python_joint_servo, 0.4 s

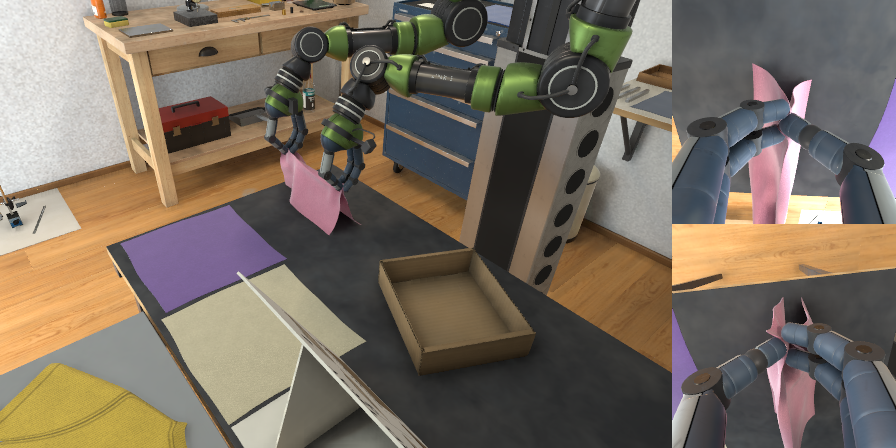R joints 18 -19 108 19 -54 149, 394 -292 110, -1 0 -100, -99 -12 1, 0, tips 0 -6 142, 12 7 144, -12 7 144. L joints -55 0 90 -36 -73 -113, 370 -86 110, 0 0 -100, 99 11 0, 0, tips 0 5 142, 12 -4 144, -12 -5 144. Torso joints 820. Base. Camera 826 645 617, -43 -70 -58, -86 51 1
right.servo_j([0.312, -0.329, 1.890, 0.334, -0.940, 2.603])
right.gripper.move(0.000)
right.move_thumb(0.000, -0.006, 0.142)
right.move_index(0.012, 0.007, 0.144)
right.move_middle(-0.012, 0.007, 0.144)
left.servo_j([-0.962, 0.005, 1.577, -0.636, -1.267, -1.969])
left.gripper.move(0.000)
left.move_thumb(0.000, 0.005, 0.142)
left.move_index(0.012, -0.004, 0.144)
left.move_middle(-0.012, -0.005, 0.144)
torso.move(0.820)
base.move(0.000, 0.000, 0.000)

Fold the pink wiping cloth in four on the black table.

right.servo_j([0.228, -0.310, 1.954, 0.259, -0.996, 2.730])
right.gripper.move(0.001)
right.move_thumb(0.000, 0.015, 0.128)
right.move_index(0.012, -0.009, 0.135)
right.move_middle(-0.012, -0.011, 0.135)
left.servo_j([-0.903, -0.017, 1.678, -0.605, -1.299, -2.069])
left.move_thumb(0.000, -0.015, 0.129)
left.move_index(0.012, 0.012, 0.135)
left.move_middle(-0.012, 0.012, 0.135)
